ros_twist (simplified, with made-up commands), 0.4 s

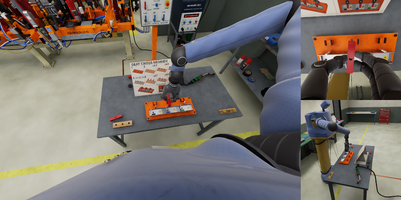R 537 -217 148, 1 1 -100, -10 -100 -1, 14, tips 0 -19 176, 15 18 178, -15 17 178. Base. Head -8 58. Camera 124 -18 843, 52 -7 -85, -14 -99 0

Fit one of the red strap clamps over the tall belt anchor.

twist: {linear: {x: -0.004, y: -0.032, z: -0.078}, angular: {x: 0.00, y: -0.01, z: 0.20}}
gripper: {position: 0.000}
thumb: {thumb_x: 0.000, thumb_y: 0.000, thumb_z: 0.000}
index: {index_x: 0.000, index_y: 0.000, index_z: 0.000}
middle: {middle_x: 0.000, middle_y: 0.000, middle_z: 0.000}
cmd_vel: {linear: {x: 0.000, y: 0.000}, angular: {z: 0.003}}
head: {pan: 0.00, tilt: 0.00}
